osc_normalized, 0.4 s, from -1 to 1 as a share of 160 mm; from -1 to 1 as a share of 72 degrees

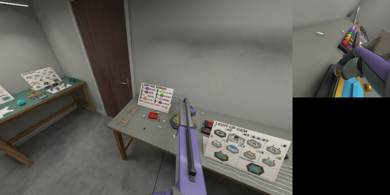R 684 -477 941, 0 -1 -100, -57 -82 1, 0, tips 23 51 116, 24 60 122, 7 64 124, -8 29 66, -17 31 58. Base. Camera 43 148 1704, 80 -17 -57, -21 -98 0

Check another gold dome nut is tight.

[0.003, 0.006, 0.003, 0.001, -0.002, 0.033, 0.10, -0.017, -0.156, 0.026, 0.003, 0.075, 0.007, -0.002, 0.087, 0.011, 0.003, 0.013, 0.039, -0.002, -0.001, 0.013, 0.001, 0.001, 0.001]
